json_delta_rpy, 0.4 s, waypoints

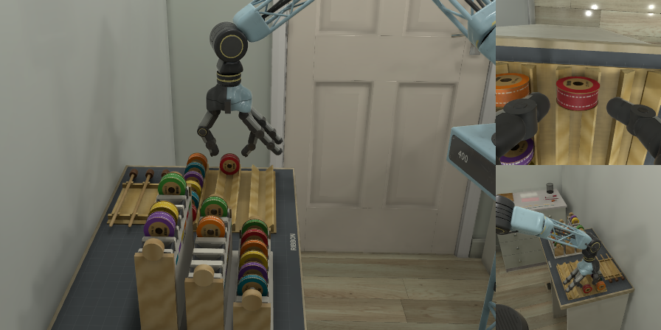R 580 -457 76, 0 0 -100, -97 25 0, 56, tips 0 -41 176, 30 124 157, 0 39 178, -30 122 159. Base. Camera 854 929 727, -20 -87 -44, -97 22 0

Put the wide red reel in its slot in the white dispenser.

{"arm": {"position": {"x": 0.5, "y": 1.3, "z": -16.9}, "rotation": {"roll": -0.2, "pitch": 0.1, "yaw": 0.0}, "index": {"index_x": 0.0, "index_y": 0.3, "index_z": -0.3}, "middle": {"middle_x": 0.0, "middle_y": 0.2, "middle_z": 0.0}, "ring": {"ring_x": 0.0, "ring_y": 3.4, "ring_z": -3.3}}}
